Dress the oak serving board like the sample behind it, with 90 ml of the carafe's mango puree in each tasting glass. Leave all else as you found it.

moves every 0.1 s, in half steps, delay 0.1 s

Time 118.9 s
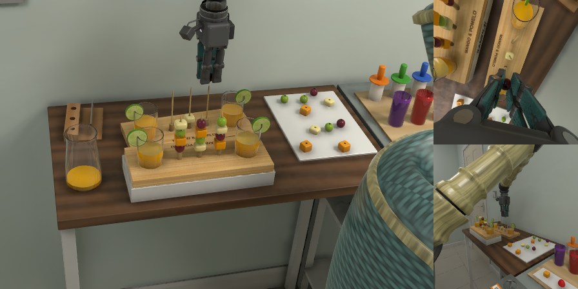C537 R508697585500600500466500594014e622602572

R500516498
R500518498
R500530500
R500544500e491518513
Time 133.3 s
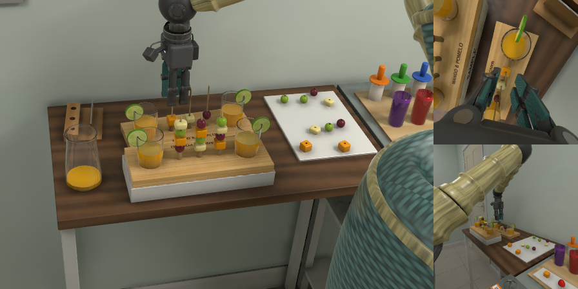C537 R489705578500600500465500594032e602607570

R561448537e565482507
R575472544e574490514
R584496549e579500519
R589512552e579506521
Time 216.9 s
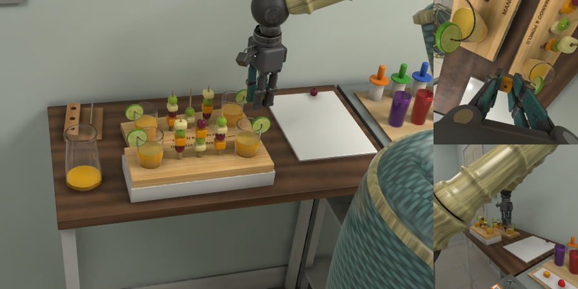C537 R536705577501600500458500591021e648605576

R397470512500506502500e407496493
R397470512502506502500e408498490
R401472511502506502500e412502490
R415474510500506500500e424504489
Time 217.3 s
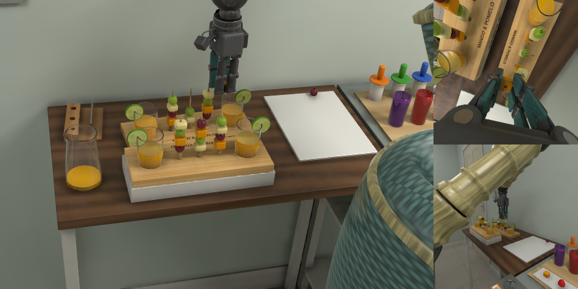C537 R513698579500600500462501592021e627604574

R430480508500504500500e438506489
R454486505502502502500
R474492503502502502500
R490496501
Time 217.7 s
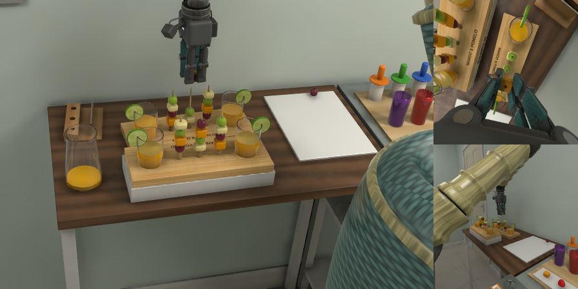C537 R497694581501600500465501594021e613605572

hold
hold
hold
hold
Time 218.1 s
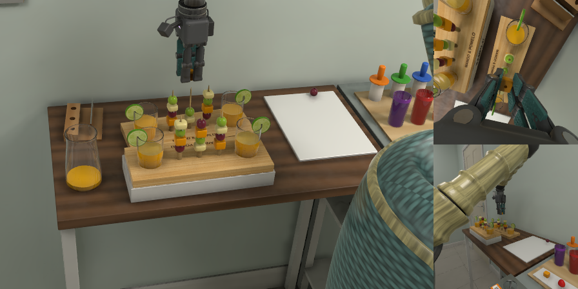C537 R496693581500600500465500594021e612605572

hold
hold
R502500502
hold
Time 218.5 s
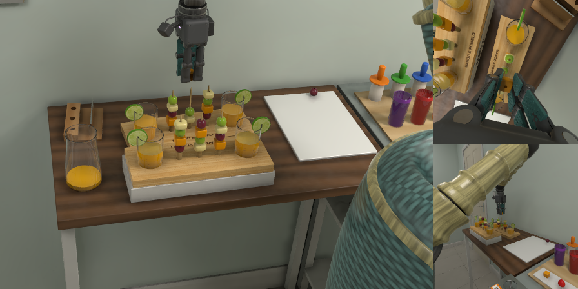C537 R496693581500600500465500594021e612605571

hold
hold
R506510499
R510520501
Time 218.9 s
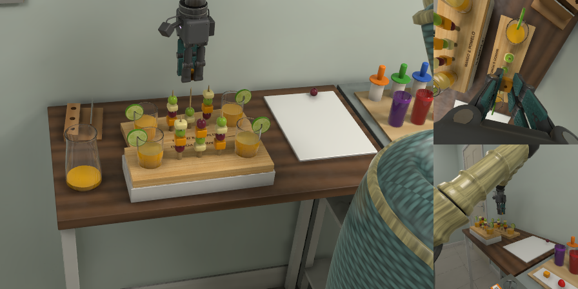C537 R496693581500600500465500594021e612605572

R508522501
R502520500
R500518498
R500518498
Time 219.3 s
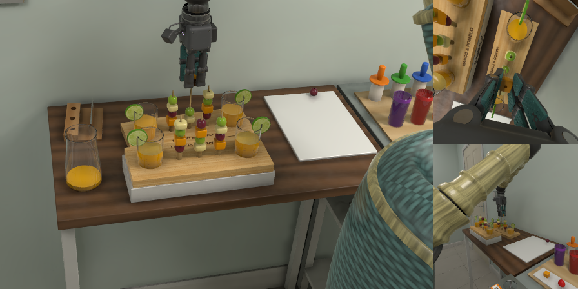C537 R498698582500600500465500594021e613606573

R500526498
R500540498e493518513
R500560500
R500570504
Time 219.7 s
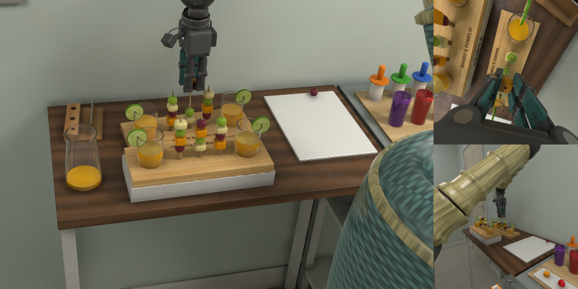C537 R498701581499600500465499594022e612607574

R500562500
R500558500
R500546500
R500534500
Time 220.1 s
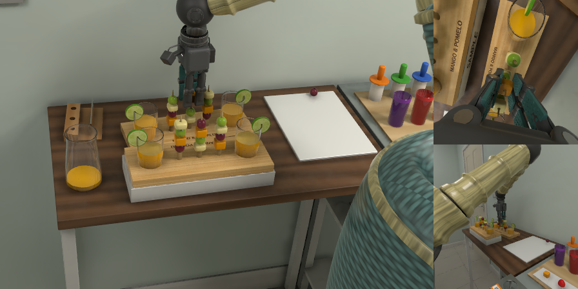C537 R498712581500600500465500594021e610610575

R500522500
hold
hold
hold
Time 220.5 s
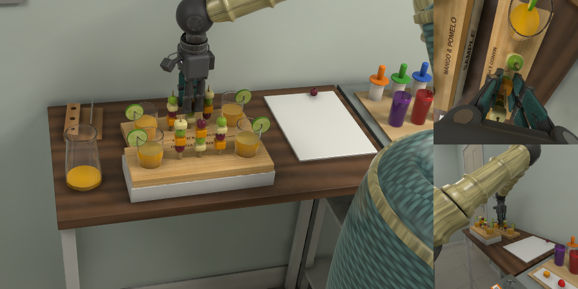C537 R498715581500600500465500594020e609612576

R500504502
R500500500500500500511
hold
R500500500
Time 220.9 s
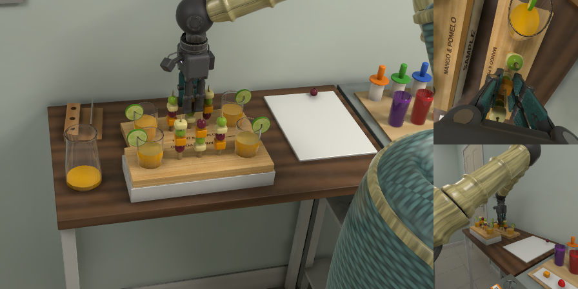C537 R498715581500600500465500594021e609612576

hold
hold
hold
R500498500
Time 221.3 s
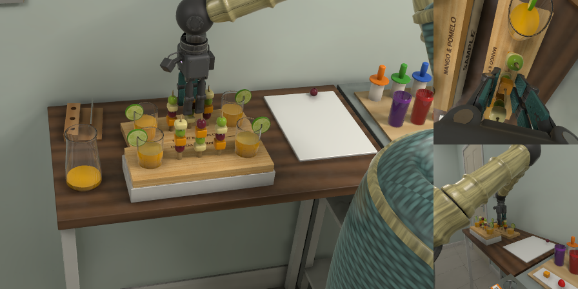C537 R498715581500600500465500594032e609612576

hold
hold
R500500500
Re503508506
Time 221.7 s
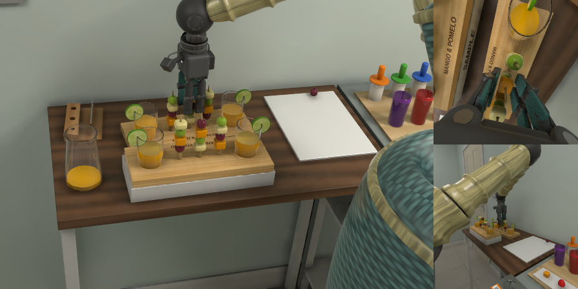C537 R498715581500600500465500594032e609611576

R500498500
R500490500
R500476498
R502454500
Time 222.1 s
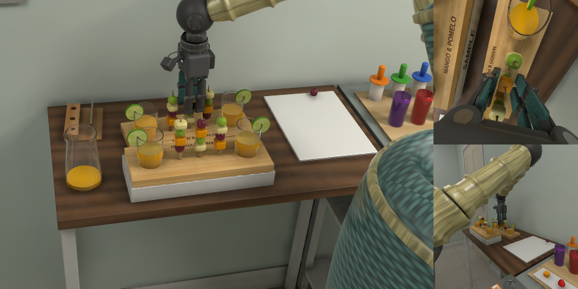C537 R498714582500600500465500594032e610612576

R508438503
R517428510e531478492
R530430517500502500500
R546450529
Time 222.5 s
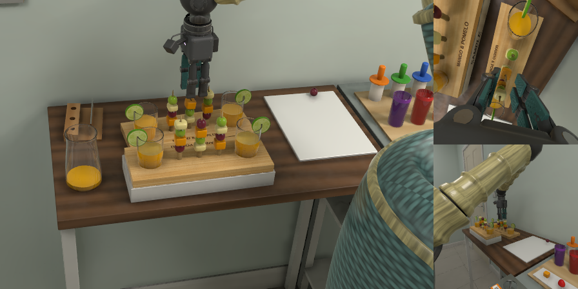C537 R500702583500600500465500594032e614607574

R561472537500502500500
R574496546498504498500e570504516
R580508551498504498500e575514520
R584520551500504500500e574516518
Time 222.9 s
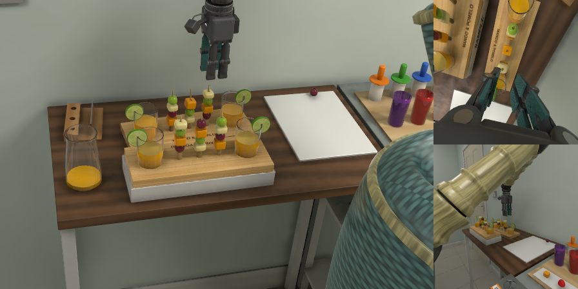C537 R512695591500600500467500595032e628605575

R584524549e574516516
R582524551500504498500e570518514
R582528551500504498500e568520512
R582532551500504500500e568522510
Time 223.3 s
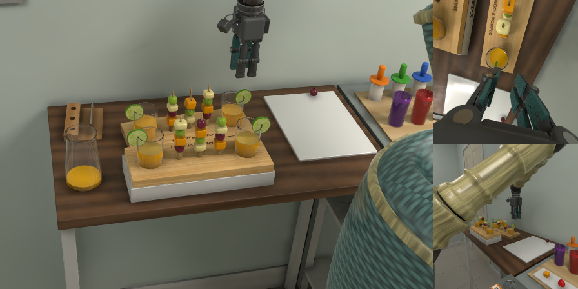C537 R531699602500600500470500595032e645609579

R582532549500504500500e567526508
R580532549502504498500e565528509
R580534549
R580536549500504498500
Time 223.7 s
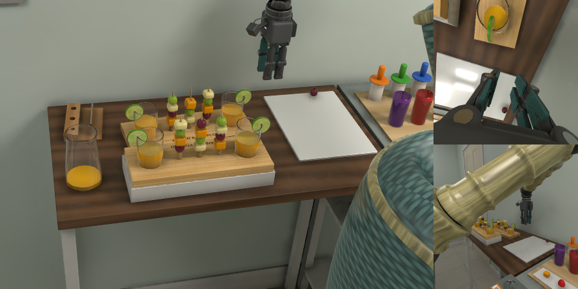C537 R549707614500600500473500596032e660615581

R580534549500504500500e561532503
R580534549500504500500e563534503
R578534547e557532502
R569530542502502498500e548526499
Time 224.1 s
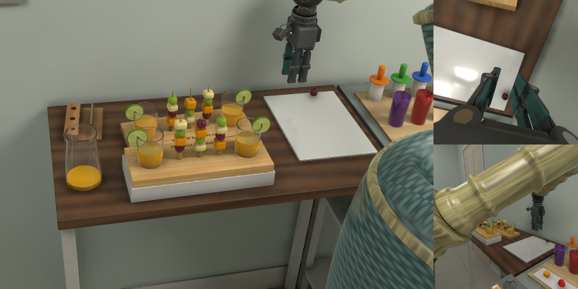C537 R567715625500600499476501597032e674622582

R556526534502504498500e538522498
R539522524
R524516513500502500495
R511512507
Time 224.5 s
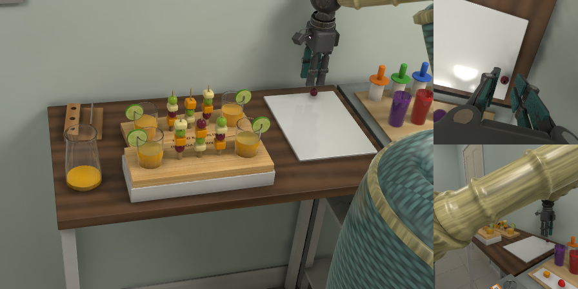C537 R580721633500600500478500597032e683627582

R502506502
R498502498
hold
hold
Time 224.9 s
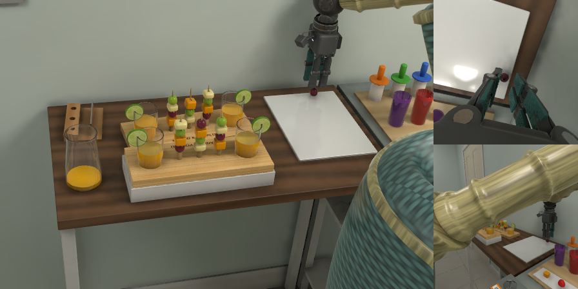C537 R582723634500600500478500598027e684628582

hold
hold
hold
hold
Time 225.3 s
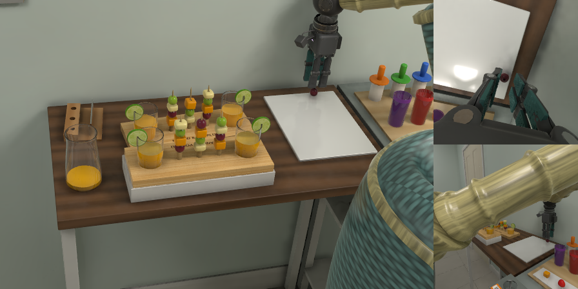C537 R582723634500600500478500598027e684628582

R498498498
hold
hold
hold
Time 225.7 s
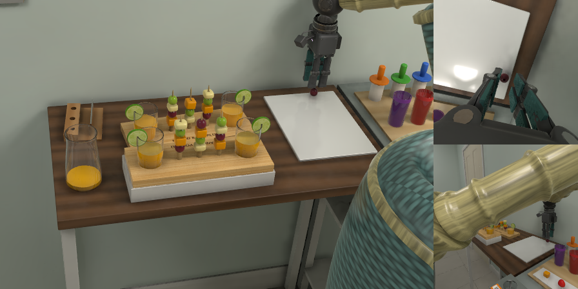C537 R581723634500600500478500598027e684628582

R500506498
R500516496
R499528494
R501536494
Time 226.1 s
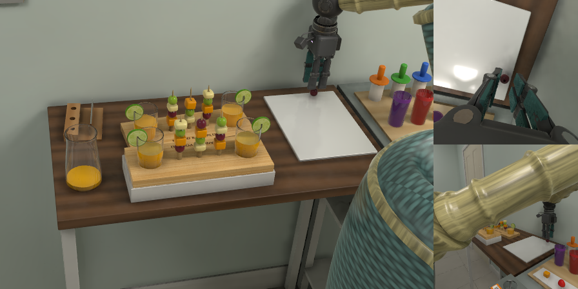C537 R581724634500600500478500598027e683628582

R500532496
R500522498e501512506
hold
hold
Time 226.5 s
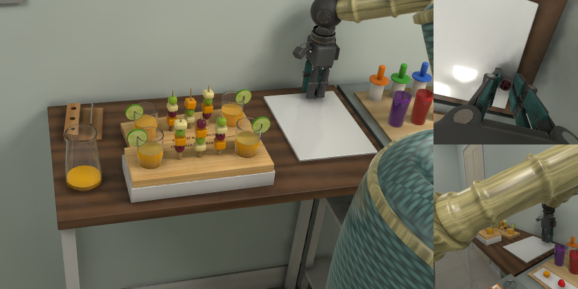C537 R582731633500600500478500598027e683630584

hold
R498500498500498500482
hold
hold
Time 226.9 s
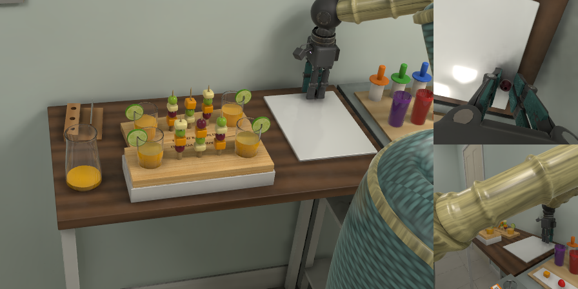C537 R582731633500600500478500597026e683631584

R500498500
hold
hold
hold
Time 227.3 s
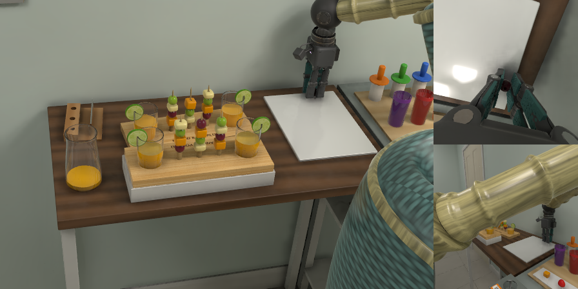C537 R582731633500600500477500597017e683631584

hold
R500490498
R498480498
R491470493
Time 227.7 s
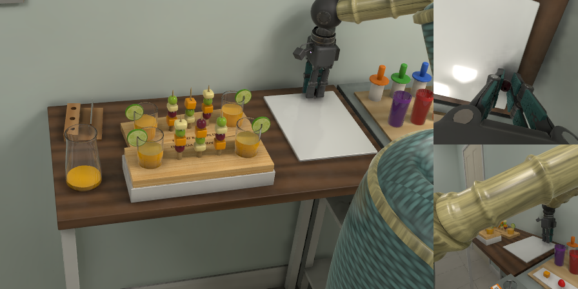C537 R582731633500600500477500597017e683630584

R481460488
R463454478e479478496
R446452468500498500500e468474498
R431450458500496500500e453466497
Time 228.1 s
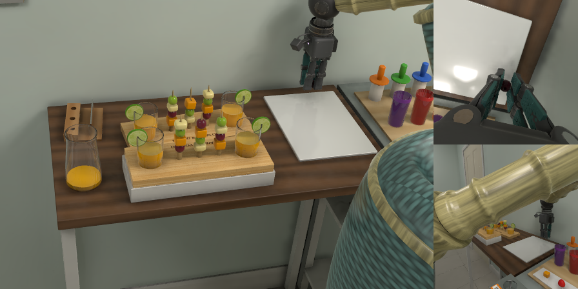C537 R577723631500600500477500597017e681627583

R420446453500496500500e445464496
R416448449500496500500e439464497
R416452449500496500500e437466495
R416456449500496500500e435468493
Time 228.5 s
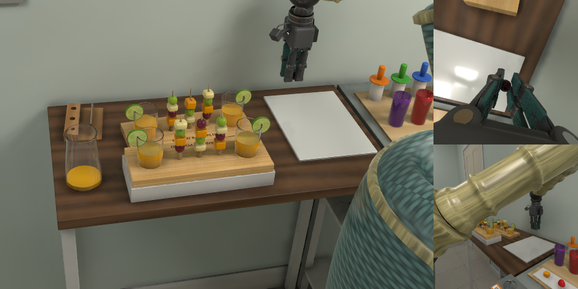C537 R561712621500600500474500597017e669619582

R413460448500496500500e433470494
R411462446e429472492
R409468446500496500500e426474490
R409474446e424478491
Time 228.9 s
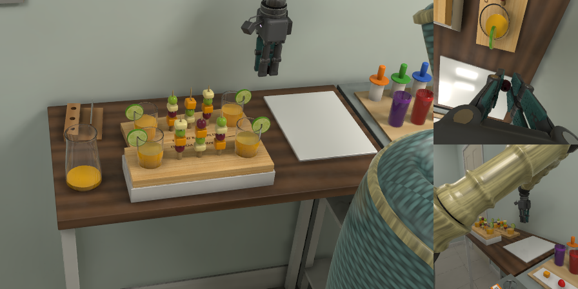C537 R542702609501600500472500596017e654611580

R409476446498496502500
R409482444498496502500
R407484444500496502500e418488485
R407490444500496500500e418494485
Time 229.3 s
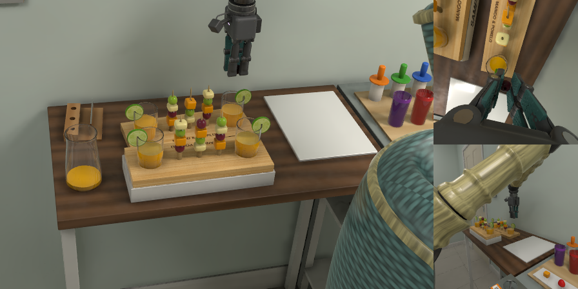C537 R522697597500600499469501595017e636607577

R411494446500496500500e420496485
R422496453500496502500e430498486
R437498461e444500486
R459500477e463502490
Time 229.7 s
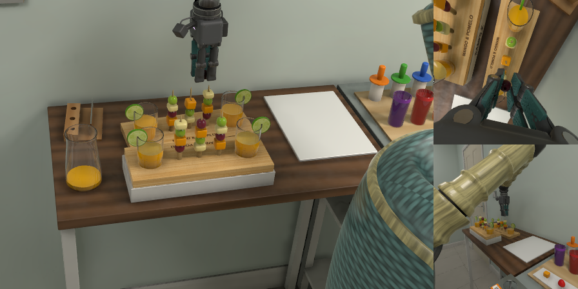C537 R502696585501600500466500594017e618606574

R478498486e481500494
R491498493500498500500e492500499
hold
hold
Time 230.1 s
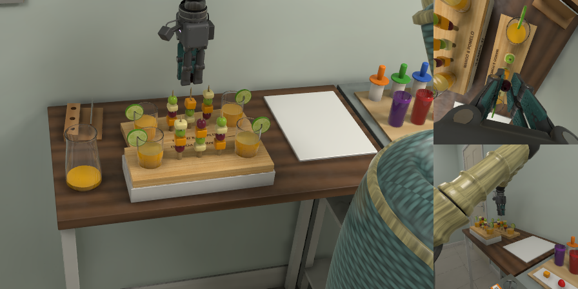C537 R496696581500600500465500594017e612606572

hold
hold
hold
hold
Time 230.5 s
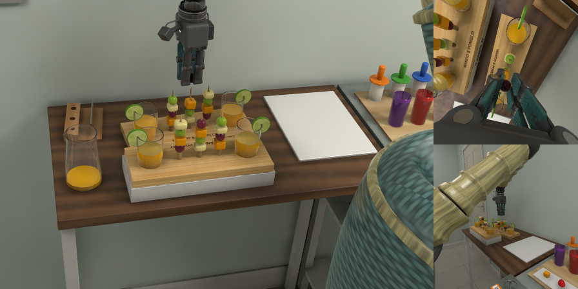C537 R496696581500600500465500594017e612606572

hold
R500500502
hold
hold
